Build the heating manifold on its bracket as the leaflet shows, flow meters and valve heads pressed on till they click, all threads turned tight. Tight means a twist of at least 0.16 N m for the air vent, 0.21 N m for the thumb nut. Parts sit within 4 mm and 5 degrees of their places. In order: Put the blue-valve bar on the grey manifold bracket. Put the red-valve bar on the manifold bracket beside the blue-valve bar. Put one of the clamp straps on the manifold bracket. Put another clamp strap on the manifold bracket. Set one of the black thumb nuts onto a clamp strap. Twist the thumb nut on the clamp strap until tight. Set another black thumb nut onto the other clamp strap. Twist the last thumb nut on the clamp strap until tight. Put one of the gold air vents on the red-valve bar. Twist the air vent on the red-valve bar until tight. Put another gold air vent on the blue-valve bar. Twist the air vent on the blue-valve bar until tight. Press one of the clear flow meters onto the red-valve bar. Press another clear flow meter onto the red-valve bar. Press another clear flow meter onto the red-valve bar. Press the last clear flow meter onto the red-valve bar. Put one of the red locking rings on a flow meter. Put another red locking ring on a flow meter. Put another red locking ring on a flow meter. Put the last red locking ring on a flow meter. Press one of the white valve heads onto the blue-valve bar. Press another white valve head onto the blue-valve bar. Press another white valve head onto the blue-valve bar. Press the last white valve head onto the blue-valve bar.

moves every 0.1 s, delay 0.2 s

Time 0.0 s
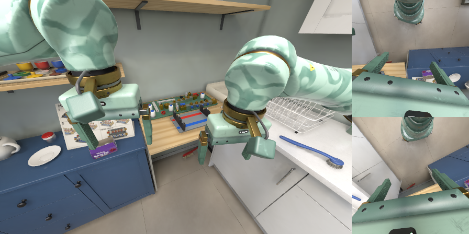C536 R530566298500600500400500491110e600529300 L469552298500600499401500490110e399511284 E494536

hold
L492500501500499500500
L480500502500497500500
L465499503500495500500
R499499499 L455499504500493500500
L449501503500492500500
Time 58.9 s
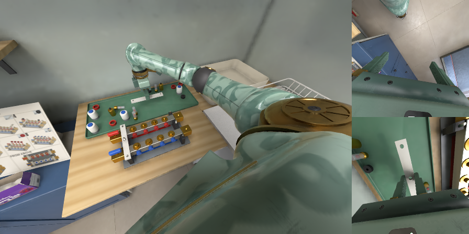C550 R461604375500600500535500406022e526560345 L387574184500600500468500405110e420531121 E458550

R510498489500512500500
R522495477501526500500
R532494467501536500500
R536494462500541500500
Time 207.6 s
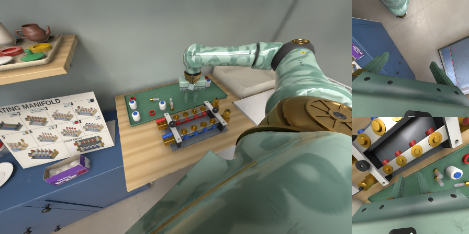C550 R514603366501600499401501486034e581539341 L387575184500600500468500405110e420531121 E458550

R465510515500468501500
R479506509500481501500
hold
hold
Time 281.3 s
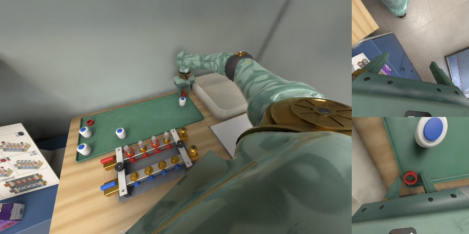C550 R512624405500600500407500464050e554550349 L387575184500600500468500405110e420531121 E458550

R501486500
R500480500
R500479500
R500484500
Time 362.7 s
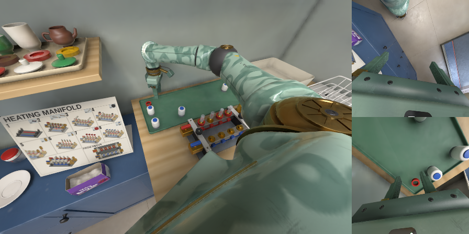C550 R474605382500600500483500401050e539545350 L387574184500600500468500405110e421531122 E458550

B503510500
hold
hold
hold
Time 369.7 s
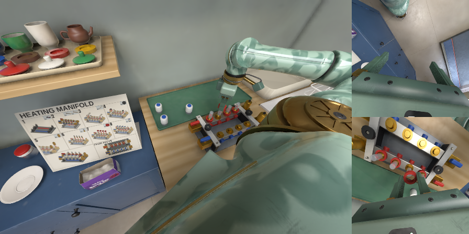C550 R550592345500600500452500412033e613537309 L387575184500600500468500405110e420531121 E458550

R500514500
R500520499
R500523499
R501524500
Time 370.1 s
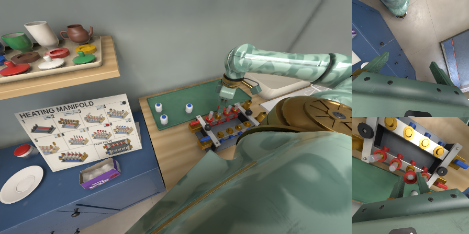C550 R550597346500600500452500412033e613538309 L387575184500600500468500405110e420531121 E458550

R501522500
R500518499
R500511499
hold
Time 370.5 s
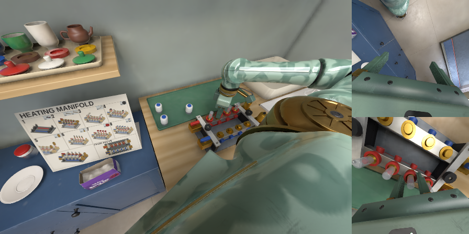C550 R550607346500600500452500412032e612538311 L387575184500600500468500405110e420531121 E458550

hold
hold
R501503500500501500508
hold
hold
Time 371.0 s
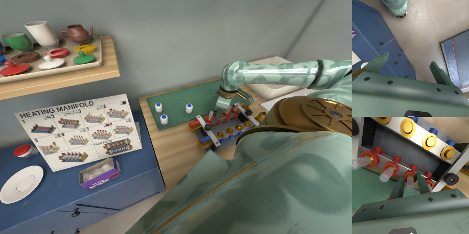C550 R550608346500600500452500412032e612538311 L387575184500600500468500405110e420531121 E458550

hold
R499492500
R499480500e501503497
R498468500
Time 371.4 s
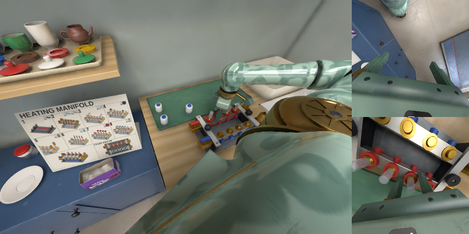C550 R550609346500600500451500413041e612538311 L387575184500600500468500405110e420531121 E458550

R495459501
R484462501500500499503
R467479501
R455496502
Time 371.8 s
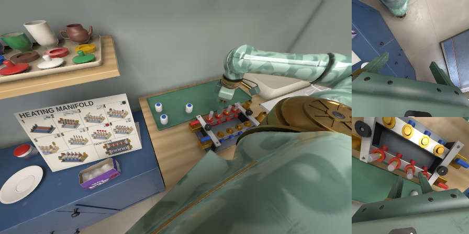C550 R549594346500600501451500413041e612537310 L387574184500600500468500405110e420531121 E458550

R450507503500501500500
R450511502500502500504
R450512501
R449512501
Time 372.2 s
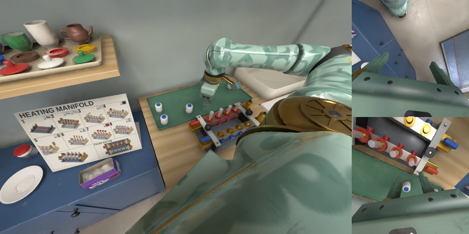C550 R530593346501600500450500413048e602537325 L387574184500600500468500405110e421531121 E458550

R449512502501501501500e453503530
R450512502501501501504
R450512503501501501500
R451512502
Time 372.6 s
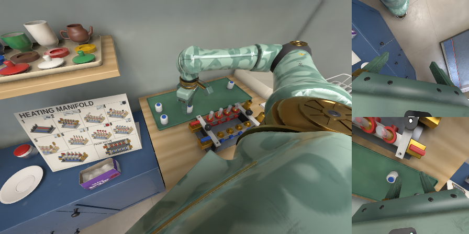C550 R509598347501600500449500414052e583540340 L387574184500600500468500405110e420531121 E458550

R451512502501501500500
R461514502
R476516501
R491514501500500501503
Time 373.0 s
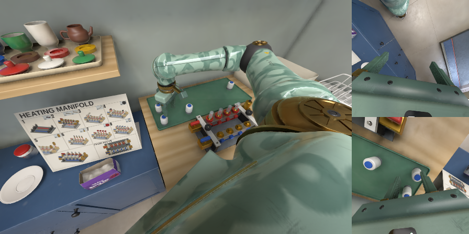C550 R488604348501600500448501415052e563542348 L387574184500600500468500405110e420531121 E458550

hold
hold
hold
hold
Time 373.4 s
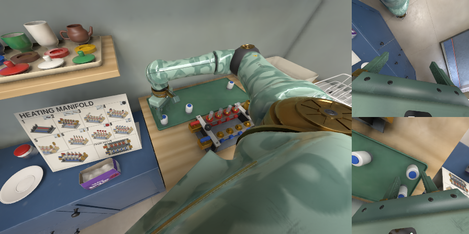C550 R484608348501600500447500415055e556545349 L387574184500600500468500405110e420531121 E458550

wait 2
R499497498
R498497497
R498509497
R499524497500500501500
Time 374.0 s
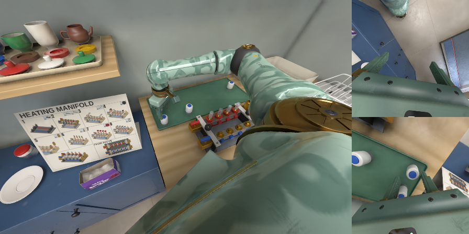C550 R484608348501600500447500415055e556545349 L387574184500600500468500405110e420531121 E458550

R500529499
R500525500
R500514499
R500505499
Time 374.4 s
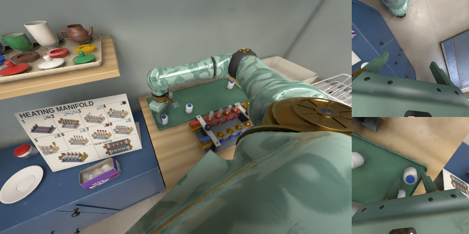C550 R484615347500600500447500415055e555549349 L387574184500600500468500405110e420531121 E458550

hold
R501499500500500500494
hold
R500499500500500500494
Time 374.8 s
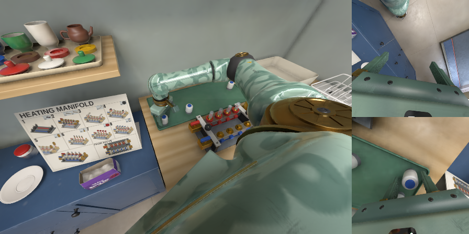C550 R484619347500600500447500415055e555550348 L387574184500600500468500405110e420531121 E458550

hold
R500500500500500500494
hold
R500500500500500500494
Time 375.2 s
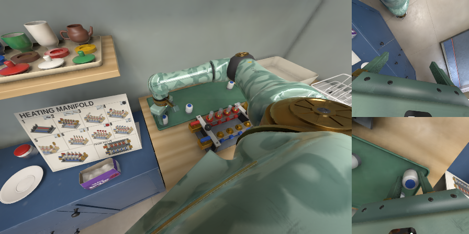C550 R484619347500600500447500415043e555550348 L387574184500600500468500405110e420531121 E458550

hold
R500500500500500500494
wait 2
R501486500
R503472500500501500500
